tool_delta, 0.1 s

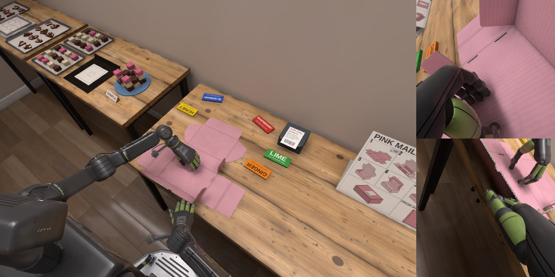R -188 1022 311, -3 100 1, -7 -1 100, 28, tips 56 104 74, 26 141 101, 4 153 102, -18 142 101, -40 122 85. L -177 1026 602, 1 100 0, -86 1 52, 43, tips 15 -19 123, 21 -77 125, 4 -77 125, -12 -79 122, -28 -81 109. Base. Camera 1842, -6 80 60, 100 8 0

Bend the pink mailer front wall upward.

R498531488500499500501t500500500i500503496m500500499r500503496l500500501 L504505518497501500503t500502501i500500501m500500500r500500500 B500500500
